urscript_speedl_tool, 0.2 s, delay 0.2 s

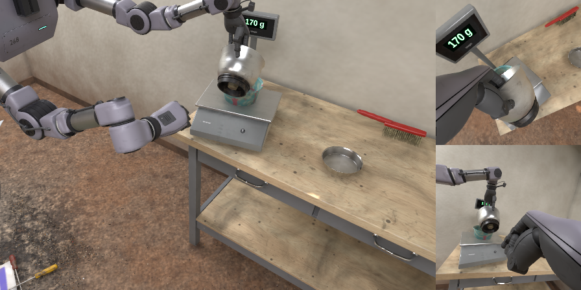R -92 619 859, 18 71 68, 72 -57 40, 0, tips 21 44 80, 20 47 124, 5 44 74, -11 40 66, -27 38 60. L 98 563 1184, -8 89 -45, -46 -43 -78, 0, tips 16 -41 122, 21 -57 124, 5 -53 125, -11 -55 122, -33 -69 109. Base. Camera 1733, 3 64 77, 100 -5 0

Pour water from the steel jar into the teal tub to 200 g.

speedl(in_tool([0.000, 0.000, 0.000, 0.00, 0.00, 0.00]), a=5) # right
rq_move(255) # right
set_thumb([0.000, 0.000, 0.000]) # right
set_index([0.000, 0.000, 0.000]) # right
set_middle([0.000, 0.000, 0.000]) # right
set_ring([0.000, 0.000, 0.000]) # right
set_little([0.000, 0.000, 0.000]) # right
speedl(in_tool([0.000, 0.000, 0.000, -0.03, 0.00, 0.00]), a=5) # left
rq_move(255) # left
set_thumb([0.000, 0.000, 0.000]) # left
set_index([0.000, 0.000, 0.000]) # left
set_middle([0.000, 0.000, 0.000]) # left
set_ring([0.000, -0.005, -0.001]) # left
set_little([0.000, 0.000, 0.000]) # left
set_base([0.000, 0.000, 0.00])
